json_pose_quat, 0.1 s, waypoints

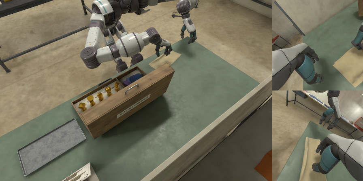R 621 20 84, -2 -3 -100, 19 98 -3, 46, tips 21 25 153, 30 91 155, 6 92 155. L 637 262 122, -5 -1 -100, -100 -5 5, 60, tips 21 -18 153, 30 -98 155, 6 -99 155. Base. Camera 1421 -769 1056, -51 33 -79, 58 81 -4
{"right": {"position": [0.621, 0.020, 0.084], "rotation": [0.010, -0.094, -0.995, 0.015], "gripper": 0.046, "thumb": [0.021, 0.025, 0.153], "index": [0.030, 0.091, 0.155], "middle": [0.006, 0.092, 0.155]}, "left": {"position": [0.637, 0.262, 0.122], "rotation": [0.019, 0.724, -0.690, -0.014], "gripper": 0.060, "thumb": [0.021, -0.018, 0.153], "index": [0.030, -0.098, 0.155], "middle": [0.006, -0.099, 0.155]}, "base": [0.000, 0.000, 0.000]}

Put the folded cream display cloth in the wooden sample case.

{"right": {"position": [0.628, 0.036, 0.082], "rotation": [0.002, 0.037, -0.999, 0.004], "thumb": [0.022, 0.025, 0.153], "middle": [0.006, 0.091, 0.155]}, "left": {"position": [0.655, 0.287, 0.129], "rotation": [0.006, 0.712, -0.702, -0.006], "index": [0.030, -0.097, 0.155], "middle": [0.006, -0.099, 0.154]}}
